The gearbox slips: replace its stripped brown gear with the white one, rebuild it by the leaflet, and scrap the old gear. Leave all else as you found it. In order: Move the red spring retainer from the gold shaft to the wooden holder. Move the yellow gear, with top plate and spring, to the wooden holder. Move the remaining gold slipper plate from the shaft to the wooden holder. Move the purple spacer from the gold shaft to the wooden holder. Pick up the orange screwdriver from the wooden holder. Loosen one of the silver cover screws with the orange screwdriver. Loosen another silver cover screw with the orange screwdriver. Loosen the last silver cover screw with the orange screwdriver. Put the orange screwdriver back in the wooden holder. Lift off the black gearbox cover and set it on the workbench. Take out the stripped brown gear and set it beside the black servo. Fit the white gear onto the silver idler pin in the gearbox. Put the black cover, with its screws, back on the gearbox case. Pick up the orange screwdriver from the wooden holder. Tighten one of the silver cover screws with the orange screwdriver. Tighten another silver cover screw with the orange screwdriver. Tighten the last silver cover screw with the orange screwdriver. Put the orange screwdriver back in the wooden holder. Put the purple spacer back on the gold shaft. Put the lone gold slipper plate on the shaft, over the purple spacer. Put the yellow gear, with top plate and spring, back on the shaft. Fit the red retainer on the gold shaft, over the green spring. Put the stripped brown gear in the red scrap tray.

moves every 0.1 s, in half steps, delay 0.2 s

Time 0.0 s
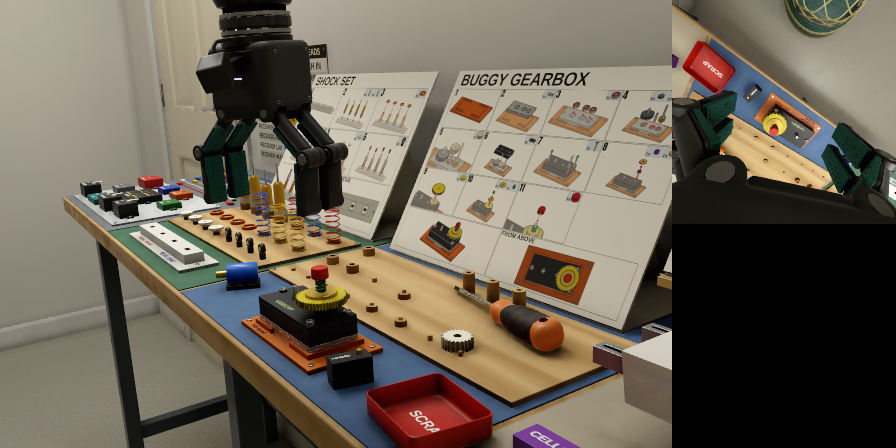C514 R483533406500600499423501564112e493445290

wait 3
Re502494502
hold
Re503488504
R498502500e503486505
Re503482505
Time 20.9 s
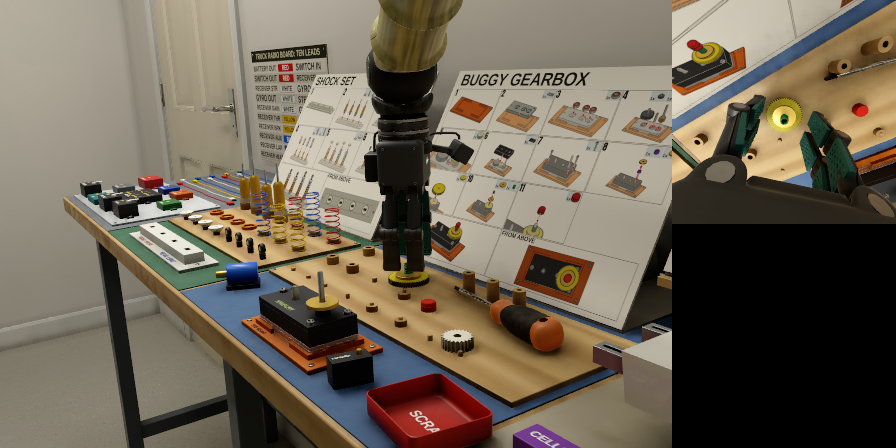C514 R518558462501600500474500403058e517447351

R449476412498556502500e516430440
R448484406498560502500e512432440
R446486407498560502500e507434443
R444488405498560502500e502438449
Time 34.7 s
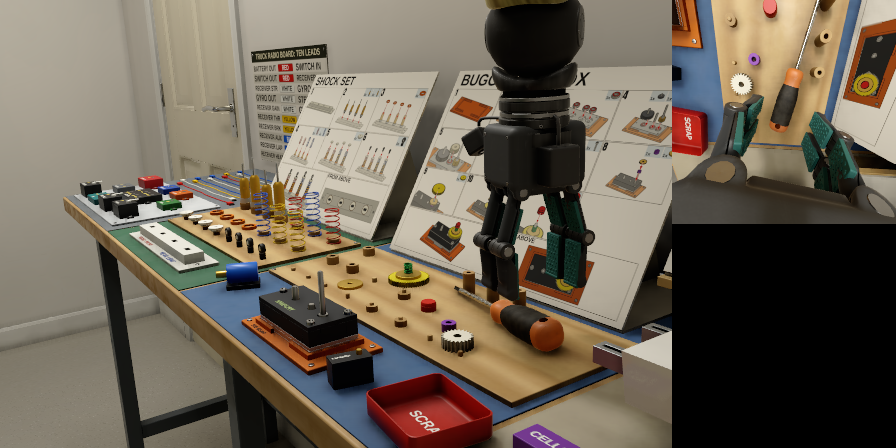C514 R545555410500600500595500532062e505405342

R498516500500500500485
R498534502
R498544502
R500542500
R500534498
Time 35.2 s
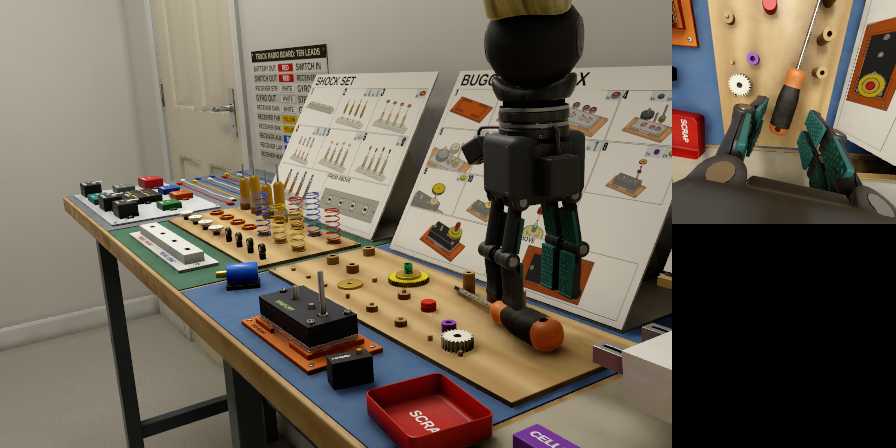C514 R545559410500600500595500532047e506409344

R498526500
R498518500
R500512500
hold
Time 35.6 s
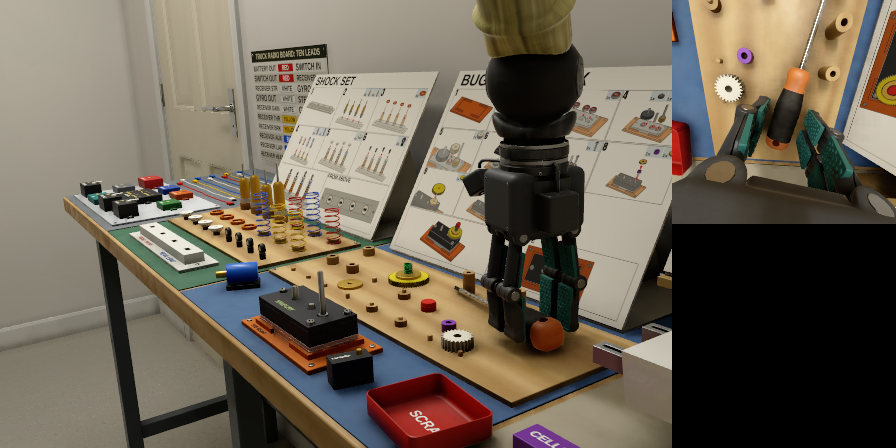C514 R545566410500600500595500532047e506413346

hold
hold
hold
R500500500500500500468
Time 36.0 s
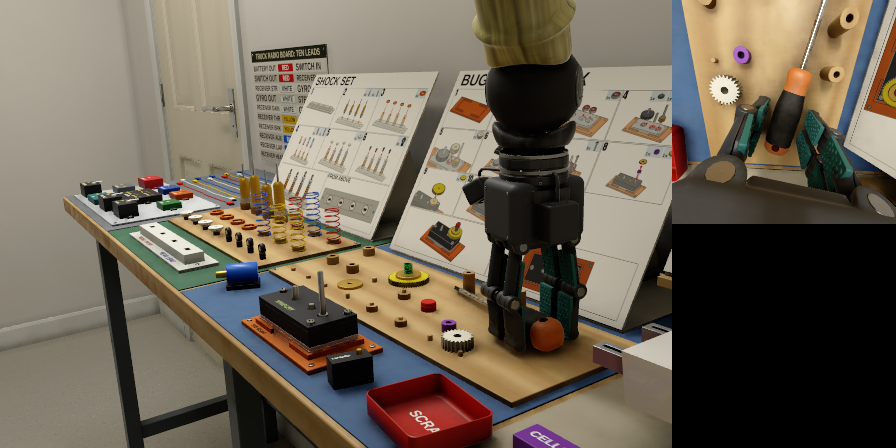C514 R545568410500600500595500532047e507414347

hold
hold
hold
Re507504493
Re520508478
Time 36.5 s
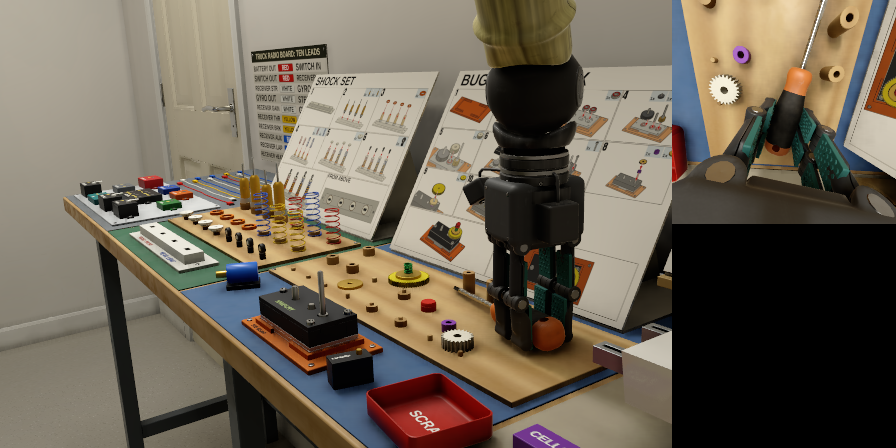C514 R545568410500600500595500532032e507414347

R498500500e532512465
Re537516460
Re538520457
Re538522456
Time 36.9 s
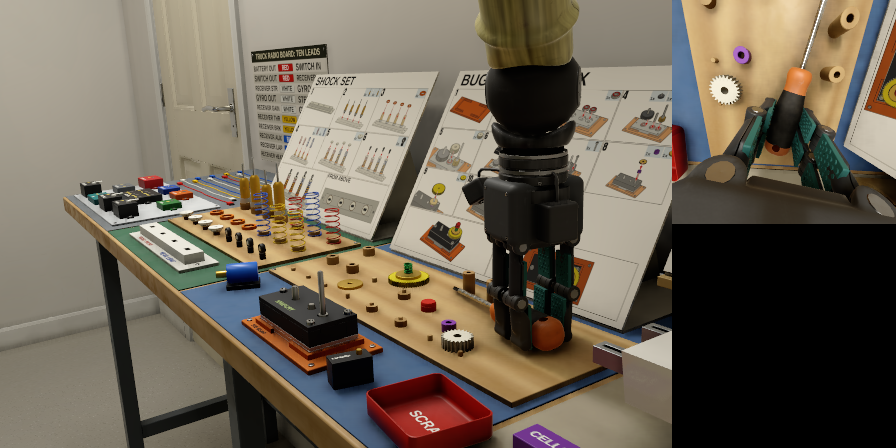C514 R545568410500600500595500532032e510415343

Re538526456
Re538530456
Re539534453
Re537536454
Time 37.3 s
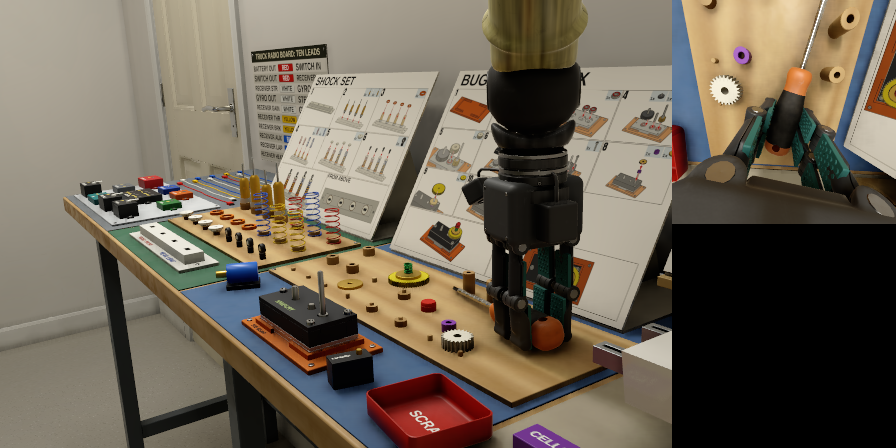C514 R545568410500600500595500533032e520422332

Re536538454
Re536542454
Re534544454
Re532548457
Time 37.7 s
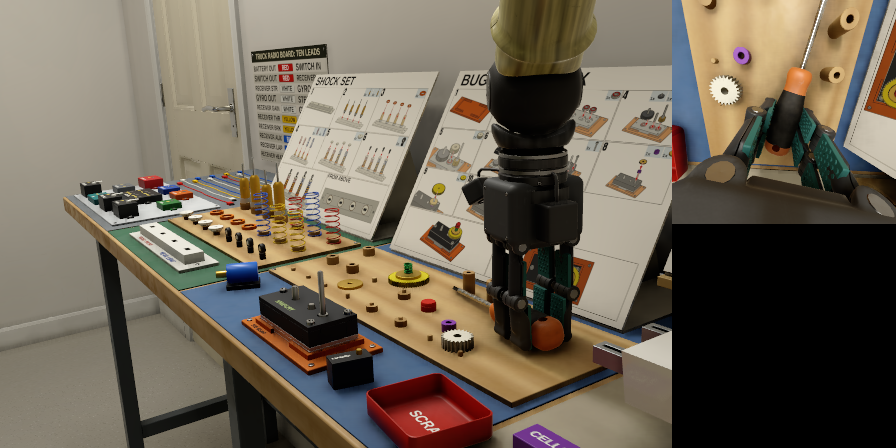C514 R545568410500600500595500532032e528430322

Re532552455
Re530554455
Re526556458
R498500500500500502500e523556461
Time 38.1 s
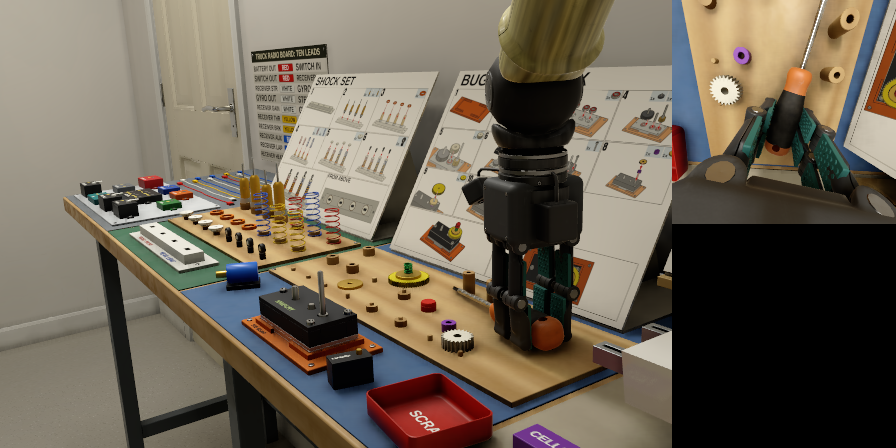C514 R545568410500600500595500532032e535440312

Re521560463
R498498500500500500500e519560463
R502482500499496494500e511532473
R506460501500492488500
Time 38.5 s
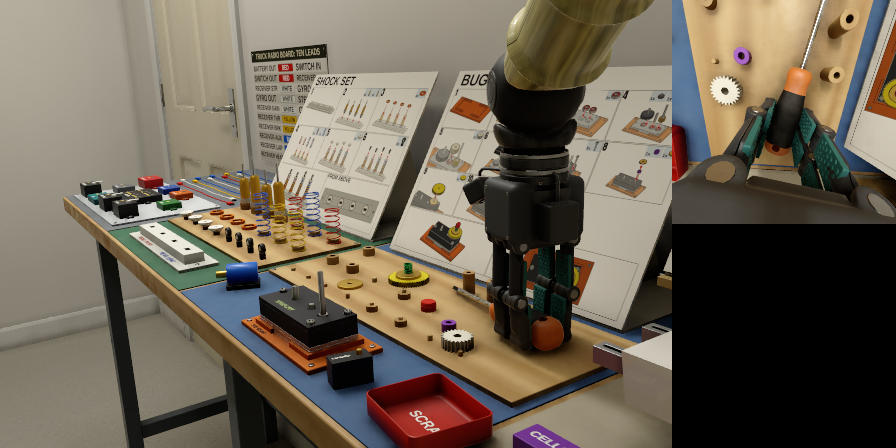C514 R545568410500600500595500532032e538450306

R505438505499482476500
R501426506494470460500e484430511
R494426501490462451500e478424523
R487434497486462450500e475426528
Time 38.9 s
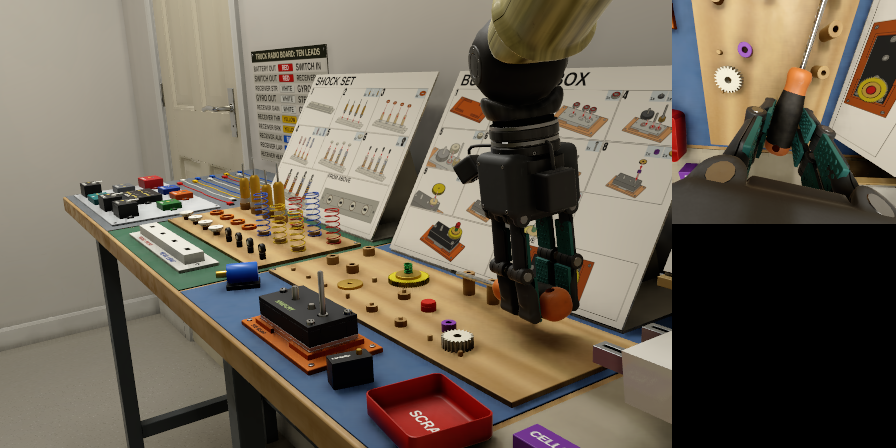C514 R546558411513599500590488542032e539449303

R488438490482464451500e472430532
R495440487479466449500
R502440487475468450500
R506440491474470450500
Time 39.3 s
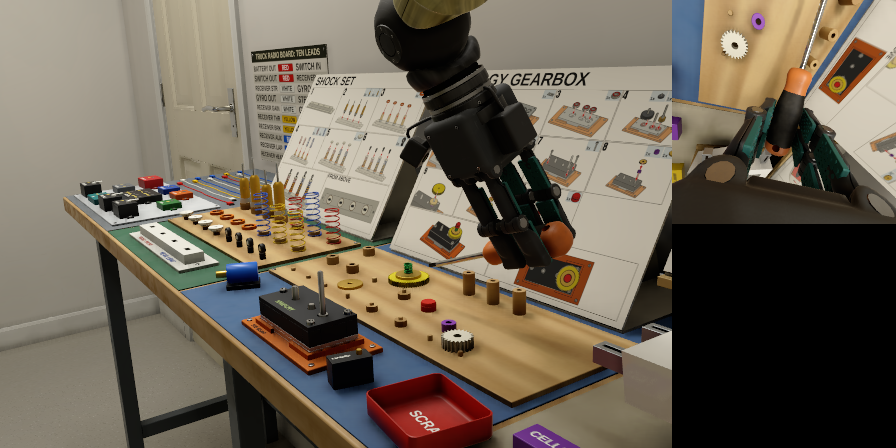C514 R545542409553585499562463569032e532430309

R505442497469472449500e457446560
R502446502467476450500e460462563
R497454507465478450500e459474572
R490462510463480450500e450478586
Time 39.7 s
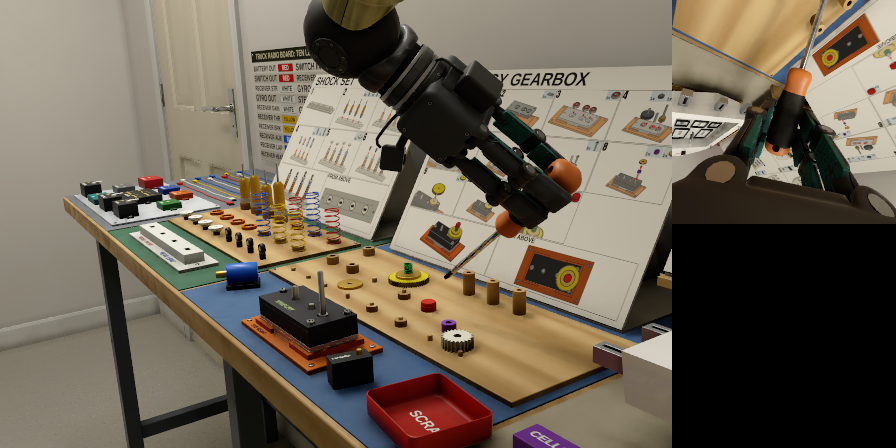C514 R546530408580560498531462587032e524418320

R482470514461484449500e438482605
R477478517461488449500e430494616
R472496522459492449500e426514625
R468516525459496451500e424538630
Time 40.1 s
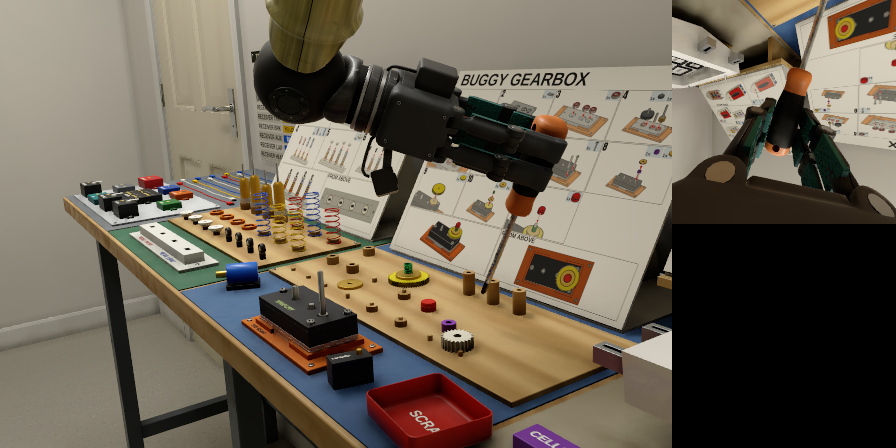C514 R543523411596527498508480598032e512415340

R478528515472498465500e436540605
R496534501486500482500e462530563
R505522493495500495500
R503510493
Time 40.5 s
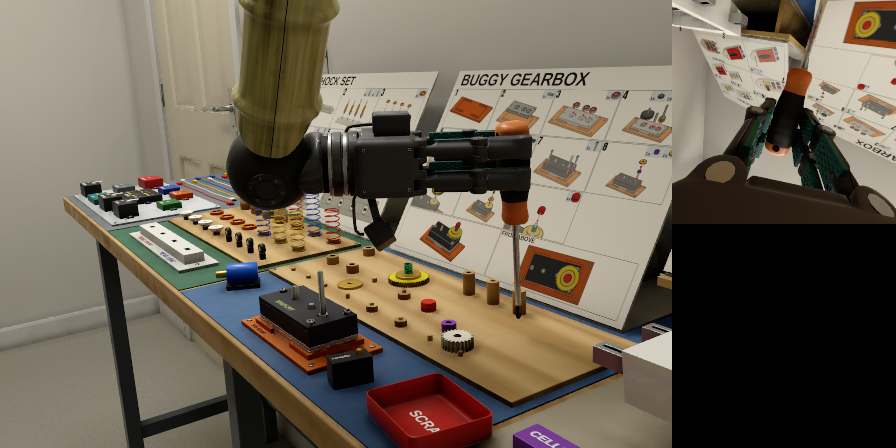C514 R539527414600501497503499600032e501420358

hold
hold
hold
hold
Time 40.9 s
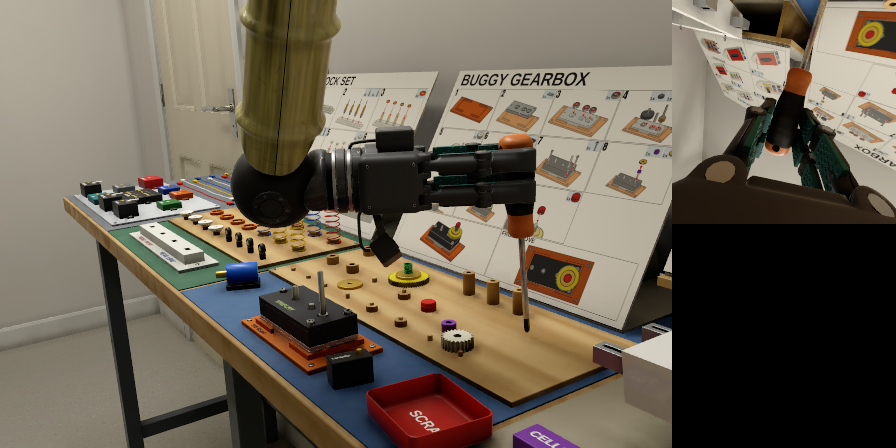C514 R540530414600500497503500600032e499422361

R500500500
R500506500
R500510500
R500512500
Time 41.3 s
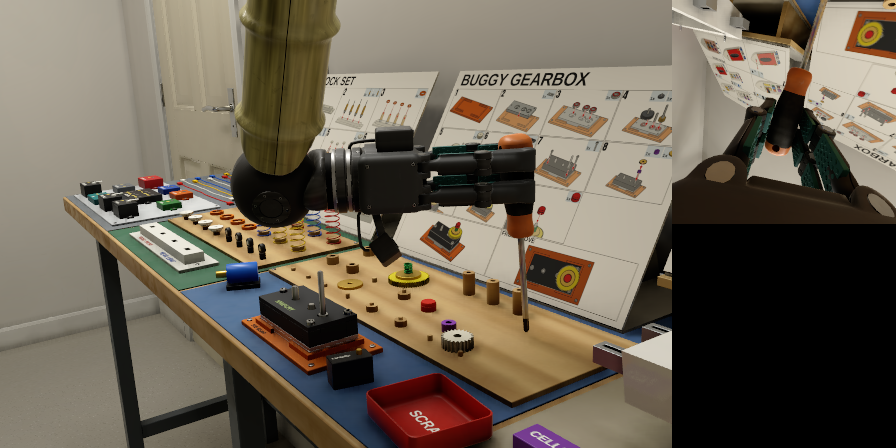C514 R540530414600500497503500600032e499423361

R498510500
R500498500
hold
hold
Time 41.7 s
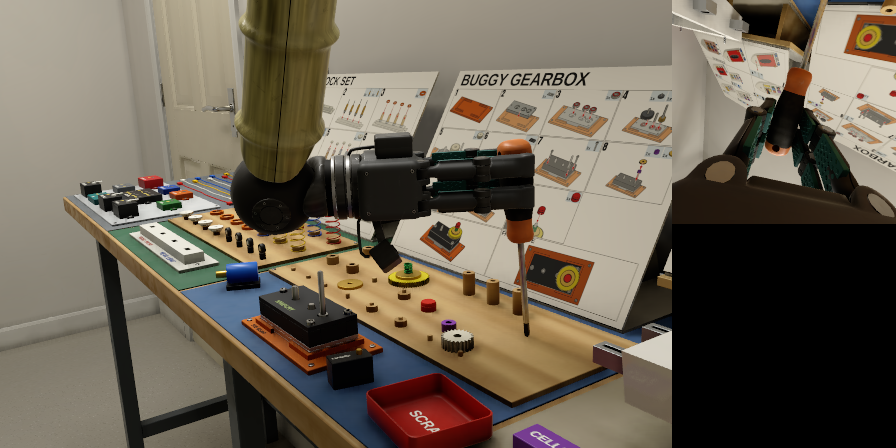C514 R540531414600499497503500600032e499424362

R498500498
hold
hold
R500500500500500500506
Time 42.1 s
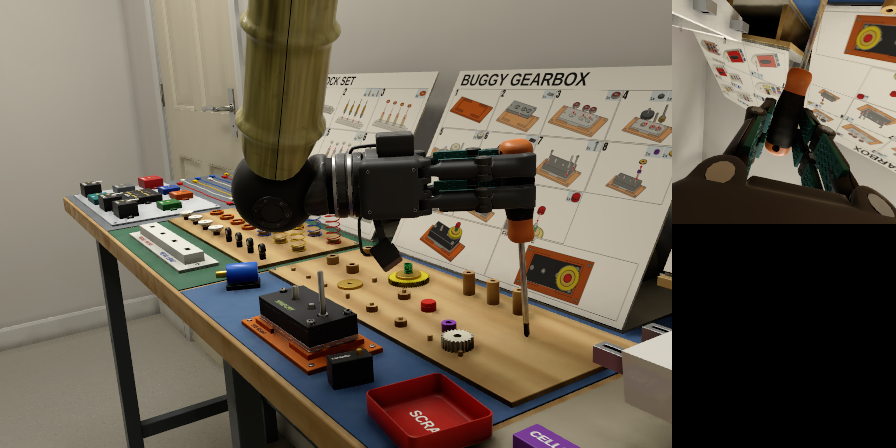C514 R540531413600500497503500600032e499423362

hold
hold
R500504500
R496508501501500504500
R486510501502500518500
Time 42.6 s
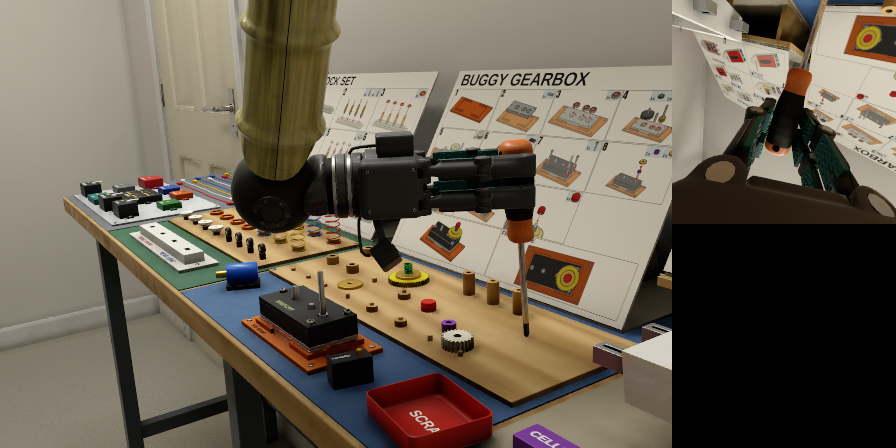C514 R540531413600500497503500600032e499423362

R478512500501500535500
R484512499502500551500
R494510499502500561500e556462403
R502508500502500569500e569468380
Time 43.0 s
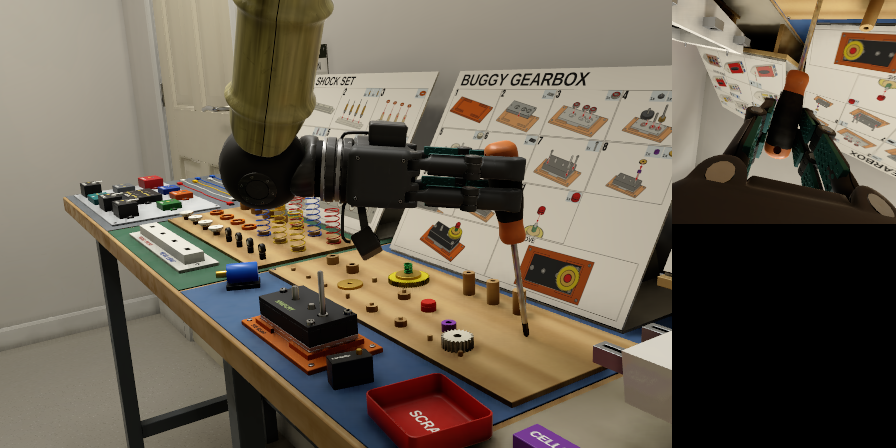C514 R536532414598521497503500600032e503418354

R504508499503500577500e575480366
R504508499504500581500e574496362
R504508499504498581500e571518369
R506508501504498579500e567538380
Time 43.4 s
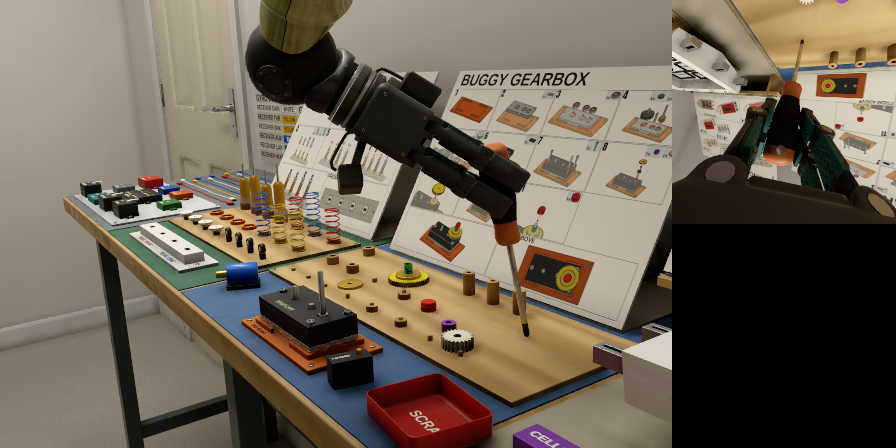C514 R536532414573568497504501600031e518413328

R508506500505498576500e561554398
R515506501504498571500e553564418
R525504501505500562500e544568438
R537502501504500550500e534562456
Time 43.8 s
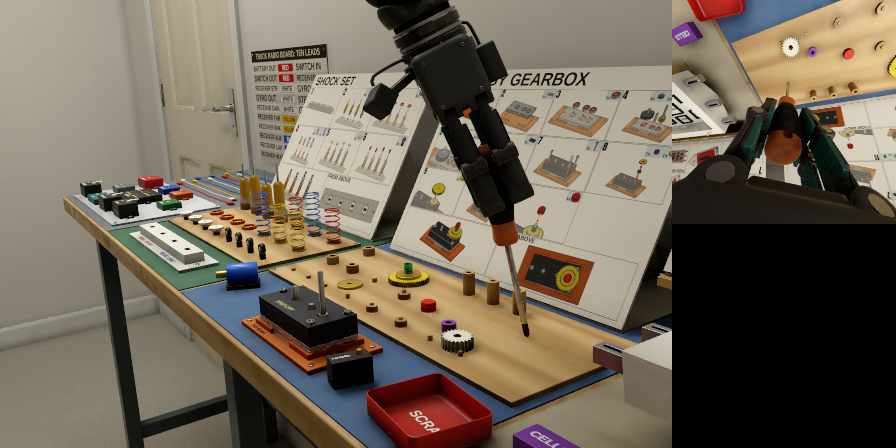C514 R538533414527596498503501600031e530423307

R541502500503500536500e525554472
R524504499502500520500e513532485
hold
R498504500
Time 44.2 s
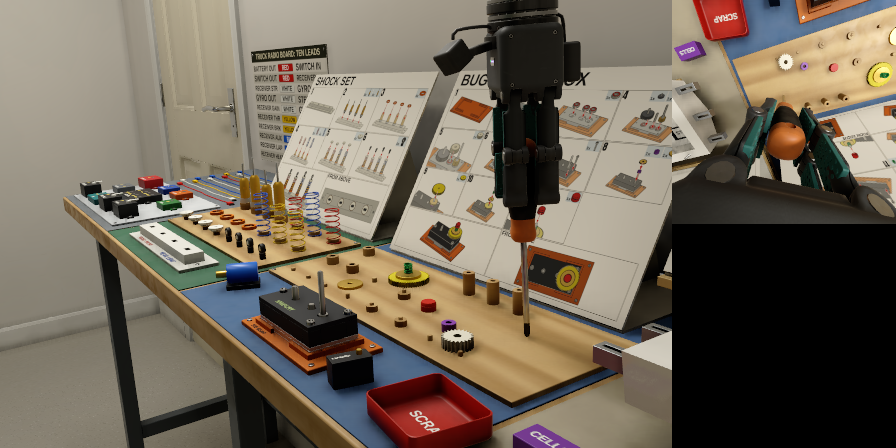C514 R545533413501600499503501600031e535432302

hold
hold
Re510528490
Re517548484
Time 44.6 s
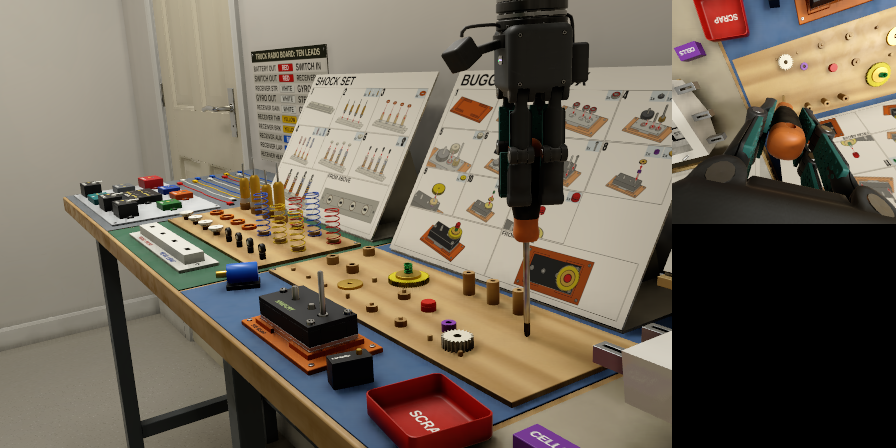C514 R545533413499600500503500600031e535433301

Re519556482
Re517556482
R498504500e515556483
Re513556485
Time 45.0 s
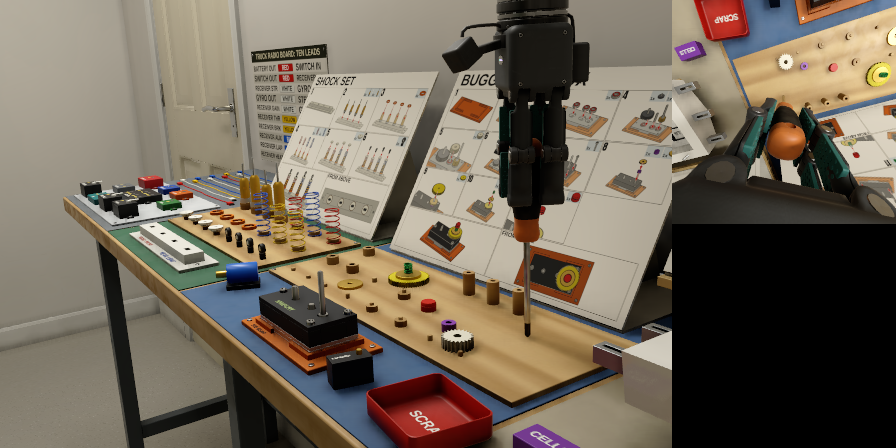C514 R545533413500600499503501600031e539444297

Re512556487
Re510556488
Re508556490
Re507554493
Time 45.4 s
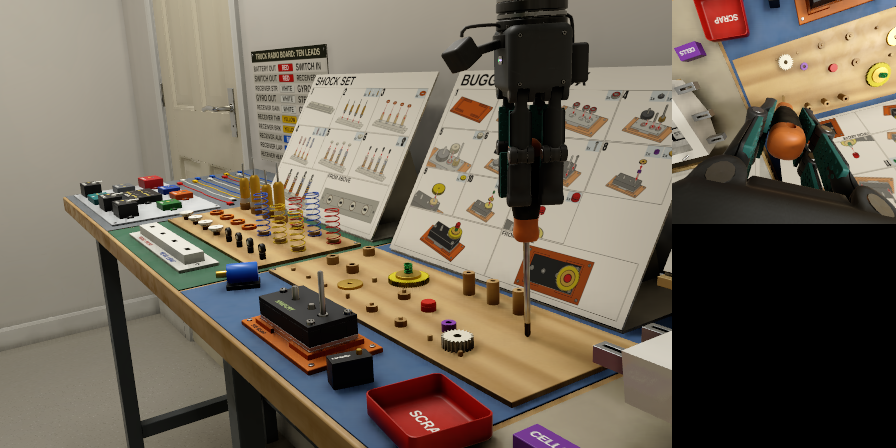C514 R545533413500600500503500600031e541455295

Re505554495
Re504558491
Re503546493
hold
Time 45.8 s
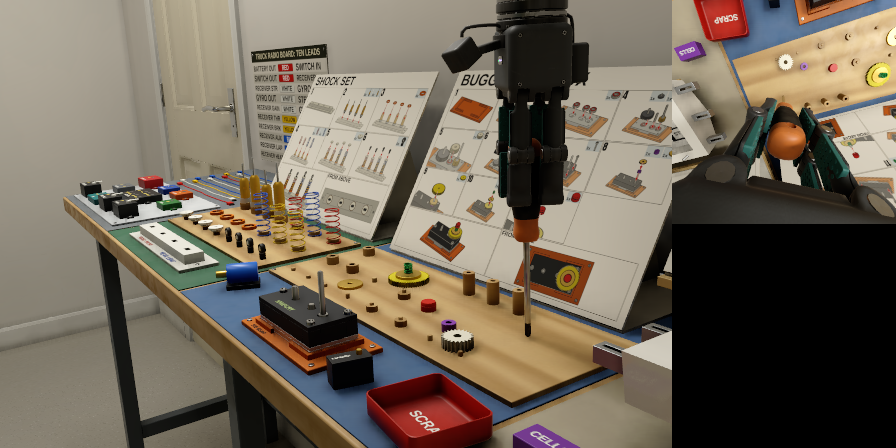C514 R545533413500600500503500600031e542464294

hold
hold
R498504500500500500490
hold
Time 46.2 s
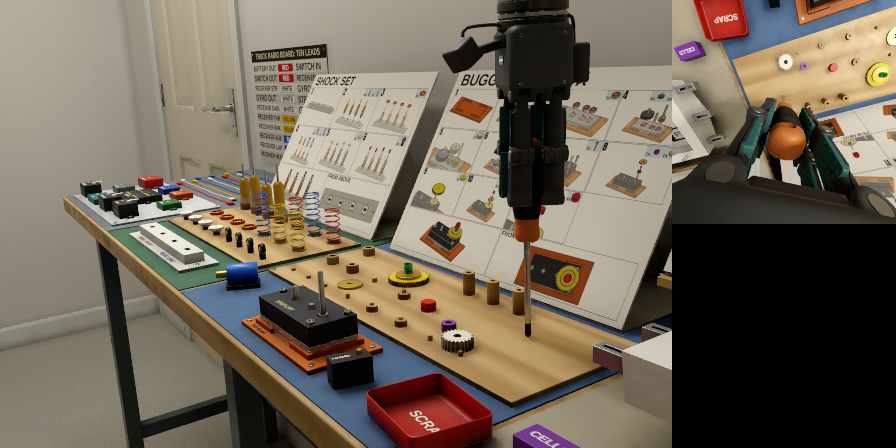C514 R545533413500600500503500600031e543469293

hold
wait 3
R498494500
R498480500
R498456500500506500500e500486498
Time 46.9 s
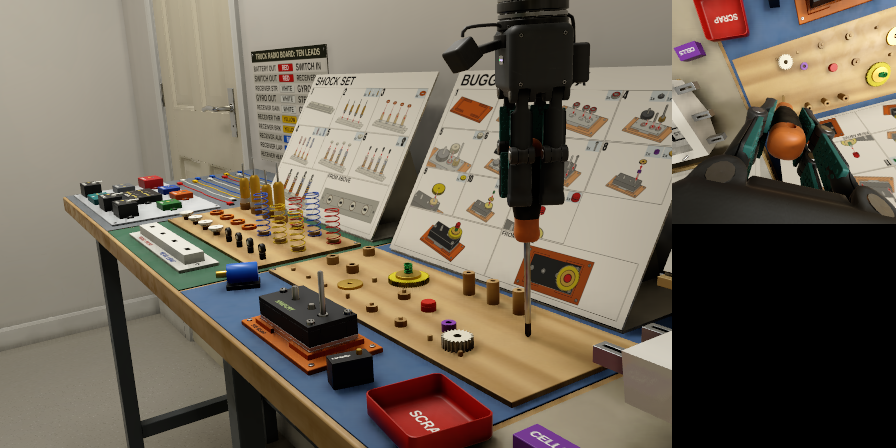C514 R545533413500600500503500600030e543469293

R495438503500512498500e499480504
R471436510500518498500e498476509
R443442522500522500500e496472519
R420464530498524500500e494484532
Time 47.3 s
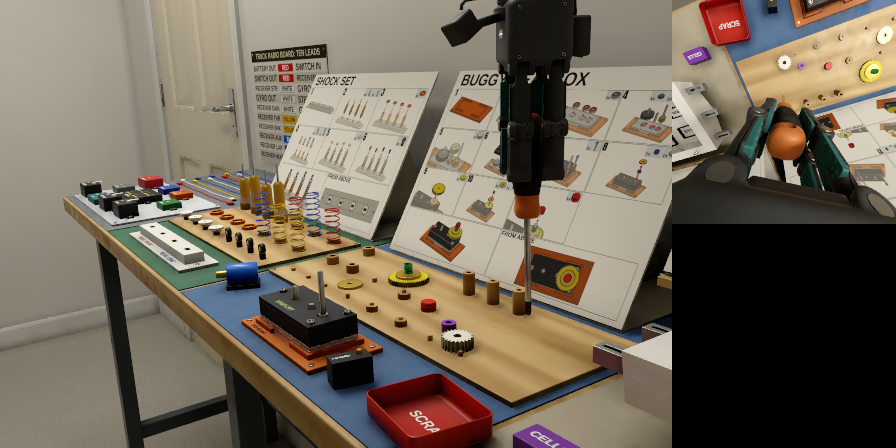C514 R544523414500600500509500600030e542465294

R405484536498524500500e493494544
R399502537500524500500e491494547
R399502537500524502500e491496545
R399498535500524502500e488494551
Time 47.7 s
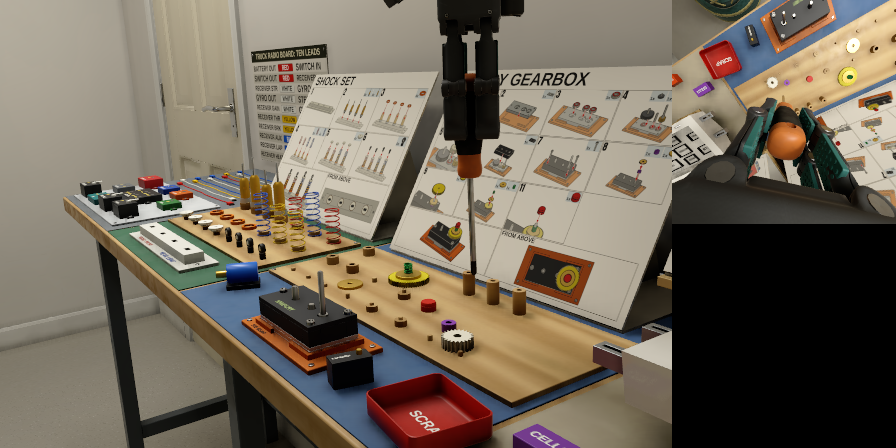C514 R526517420501600500527500596030e541462302

R399498535500524502500e486494554
R399500535500524500500e485498556
R399500537500524500500e482496561
R399500537500524502500e478492564
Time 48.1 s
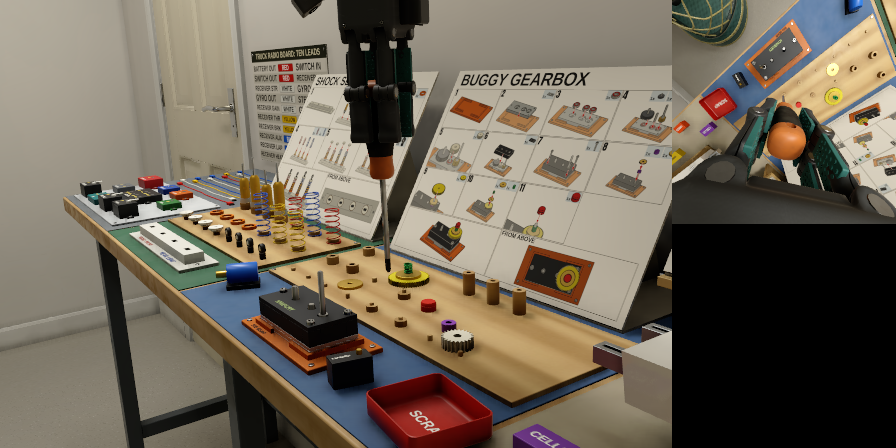C514 R508517427500600500542500591030e539461311

R407502533500522502500e479496557
R435512521500518500500e486504540
R465522509500512500500e492510522
R488518500500506502500
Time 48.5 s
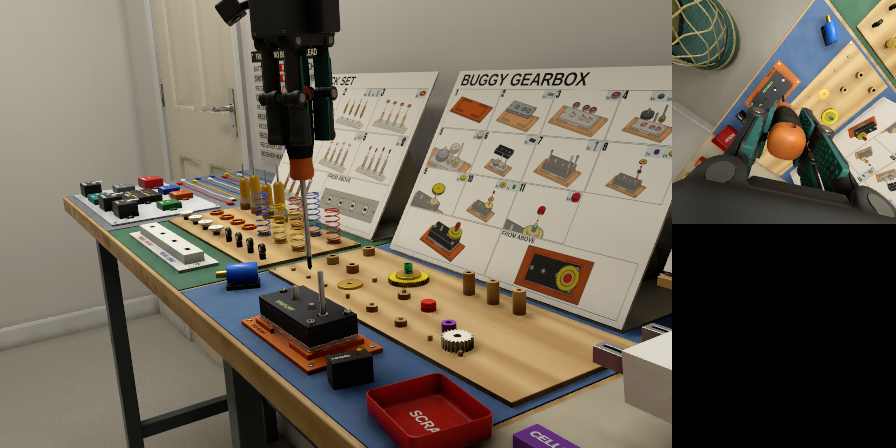C514 R487517434500600500557500582030e534460324

R498508498
hold
R500500500
hold
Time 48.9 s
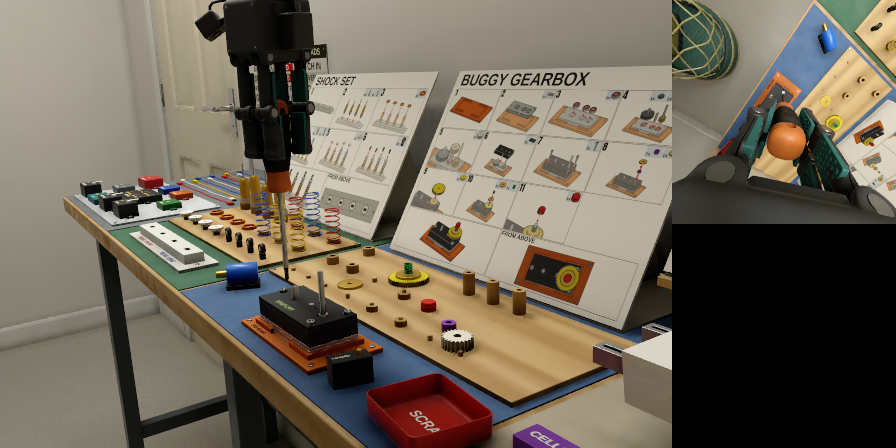C514 R482521435500600500562500578030e533462327

hold
hold
hold
hold
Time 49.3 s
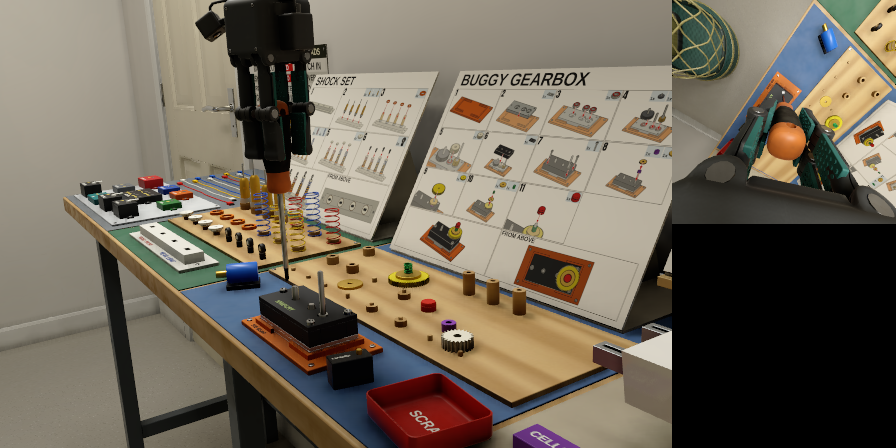C514 R482521435500600500562500579030e533462326

hold
R492506502
R486512503
R489518504
R495518503500496500500
R498512500500474500500e500514502
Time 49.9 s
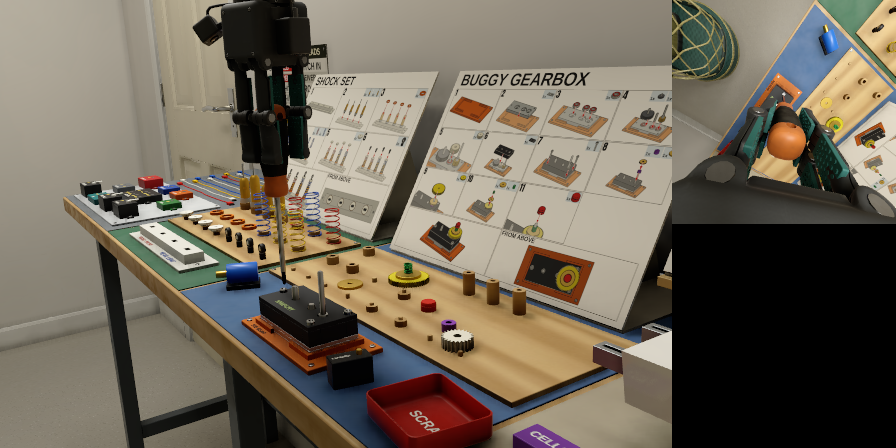C514 R481522435500600500562500579030e533462327

R500510500500450500500e502510498
R500510500500424500500e502508498
R498510502500404500500e499510504
R498510502500396498500e499508504
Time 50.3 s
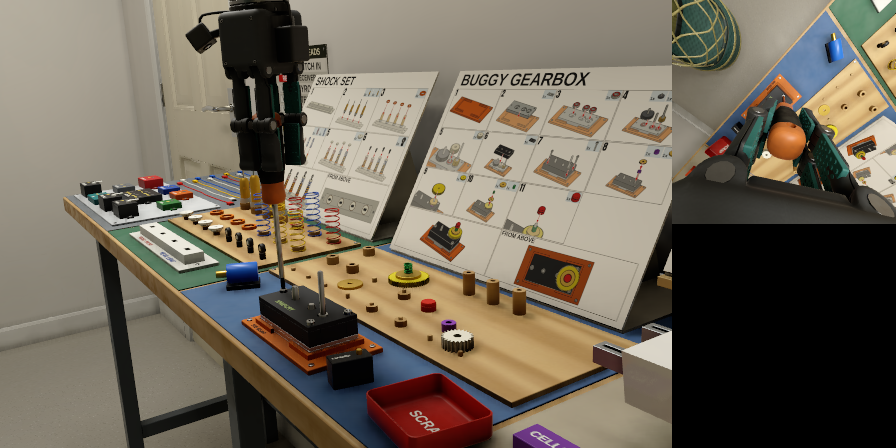C514 R480524436500600500546500589030e533463328

R498510500500396500500e500506500
R498510500500396500500e502508498
R500510500500394500500e502510498
R498508500500404500500e500512502
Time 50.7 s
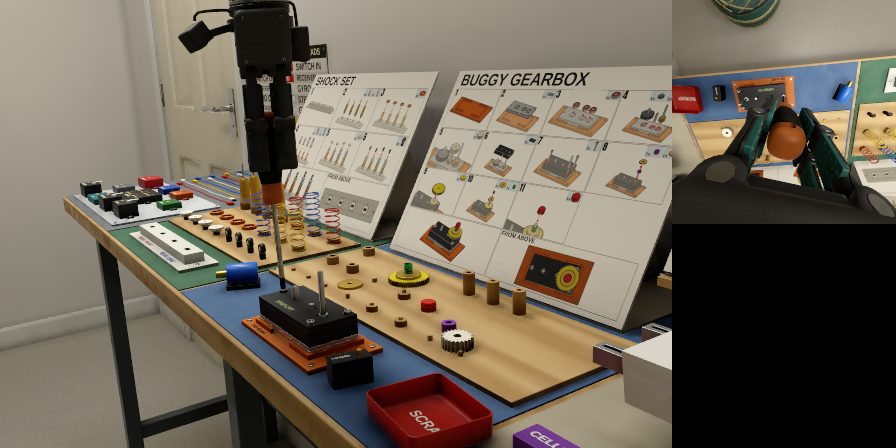C514 R480524436500600500475500597030e533464328

R498508500502442500500e502508498
hold
R500508502500496500500
hold
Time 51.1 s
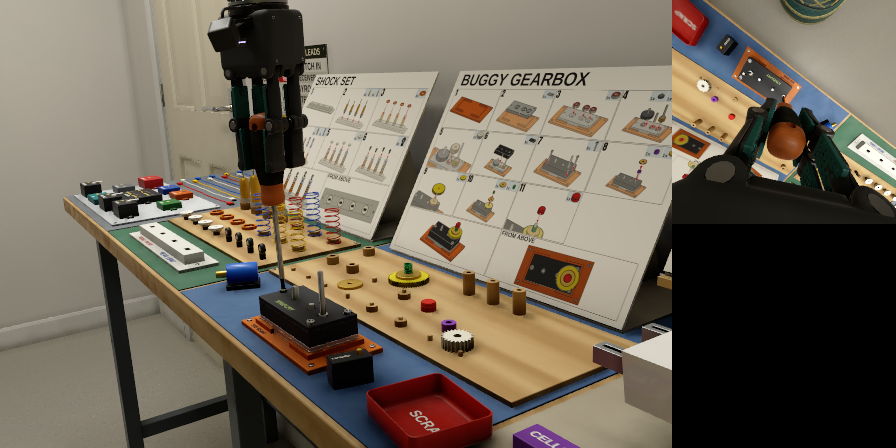C514 R480524436500600500422500563030e533465328

hold
R500506498502456500500e502508498
R500506498502414500500
R500506498500396500500e502508498
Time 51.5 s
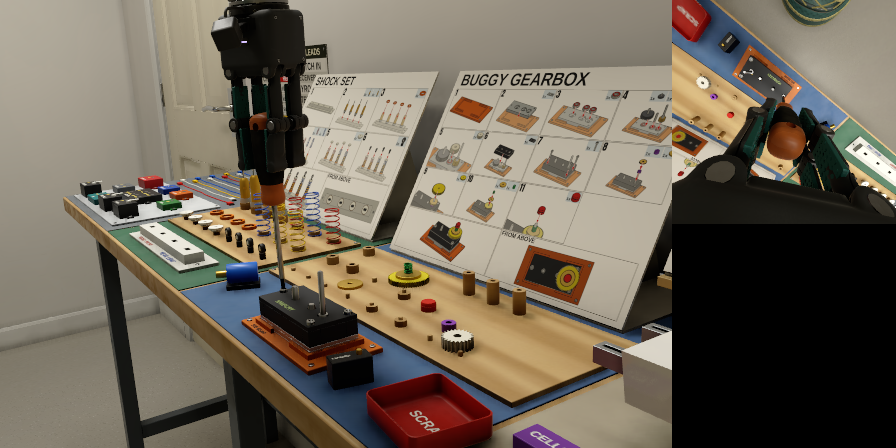C514 R480524436500600499419501559030e533465328

R500506498500396500500
R500504500500394500500e502510498
R500506500500396500500
R500504500500394500500e500504500
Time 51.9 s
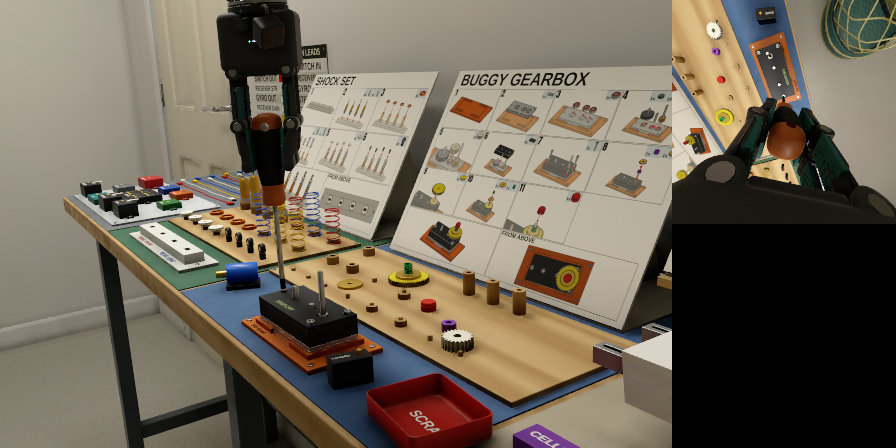C514 R480524436500600500400500496030e533465328

R500506500500394500500e502510498
R500506500502394500500e502512498
R502506500502394500500e500506500
R500506500500396500500e500504500
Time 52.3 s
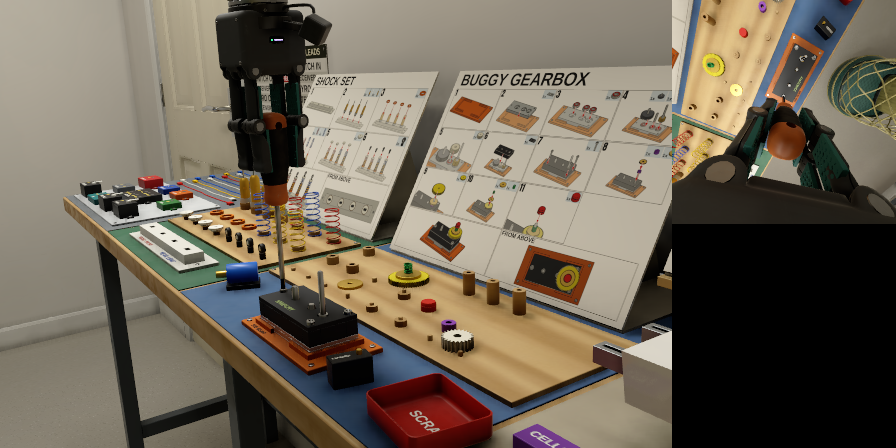C514 R480524435500600500439500421030e533467328

R500504502500394500500e500504500
R500504502500396500500e502508498
R500504500502394500500
R500504500502394500500e500504500
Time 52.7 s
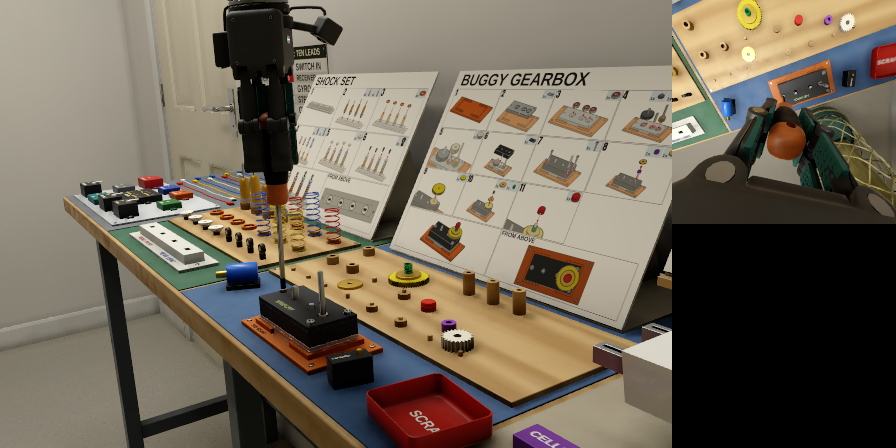C514 R480524435500600499502499400030e533467328

R500506502502394500500e500510500
R500504502500394500500e500506500
R500504502500396500500e502508498
R500504500500412500500
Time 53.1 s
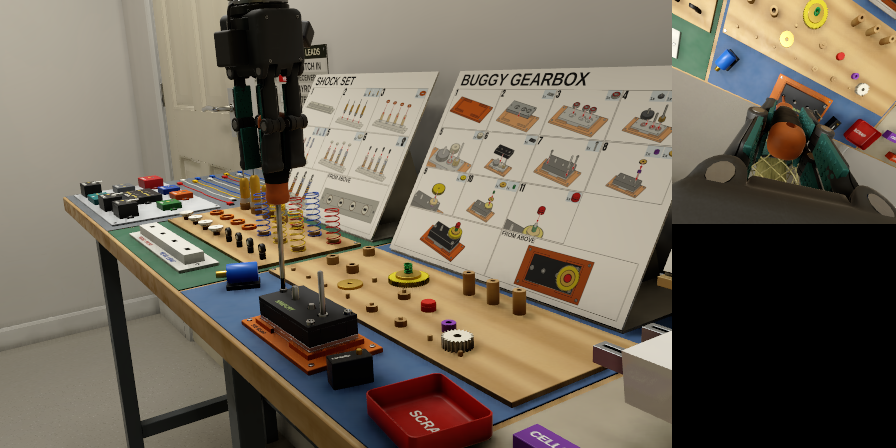C514 R480524435501600500572499431030e533468328

R500504500500434500500
R500498500500460500500e500504500
R498490500
R500486500500524500500
